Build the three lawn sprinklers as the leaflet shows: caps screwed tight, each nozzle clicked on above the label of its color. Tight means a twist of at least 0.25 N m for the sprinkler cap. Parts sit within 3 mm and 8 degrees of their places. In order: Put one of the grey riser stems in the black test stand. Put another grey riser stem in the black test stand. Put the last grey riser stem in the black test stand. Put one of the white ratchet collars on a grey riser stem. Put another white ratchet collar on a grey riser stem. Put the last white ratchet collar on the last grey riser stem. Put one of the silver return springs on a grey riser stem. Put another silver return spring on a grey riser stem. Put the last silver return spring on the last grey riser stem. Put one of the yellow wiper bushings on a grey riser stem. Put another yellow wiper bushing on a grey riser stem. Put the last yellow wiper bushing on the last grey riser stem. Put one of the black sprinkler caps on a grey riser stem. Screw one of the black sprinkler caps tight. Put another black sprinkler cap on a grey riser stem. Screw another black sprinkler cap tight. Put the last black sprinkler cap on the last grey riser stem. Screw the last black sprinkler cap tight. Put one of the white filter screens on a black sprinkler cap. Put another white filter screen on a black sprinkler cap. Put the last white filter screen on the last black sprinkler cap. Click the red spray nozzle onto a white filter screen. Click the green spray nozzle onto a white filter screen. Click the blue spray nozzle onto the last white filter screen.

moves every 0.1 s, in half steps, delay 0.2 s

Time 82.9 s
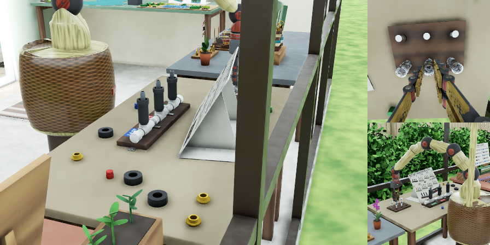C523 R555641701499600499535501594023e474506705

R498500499500500500494
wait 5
R498490499
R498478499
R498458499
R492444499
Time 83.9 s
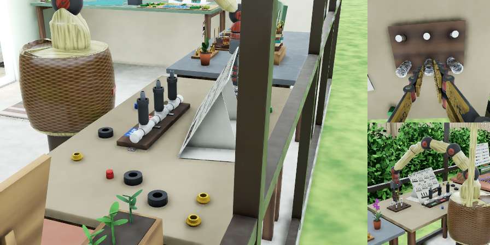C523 R555640701499600499535501594023e473504705

R464438487
R435440474
R417444465
R410450461
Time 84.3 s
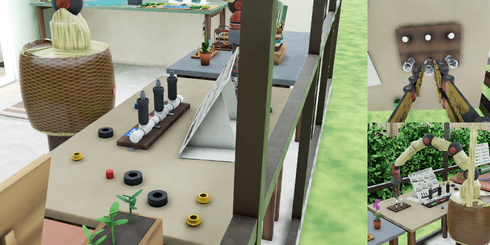C523 R550628699500600499535501594023e465493704

R409454459
R410454457
R411454453
R413456450501502503500
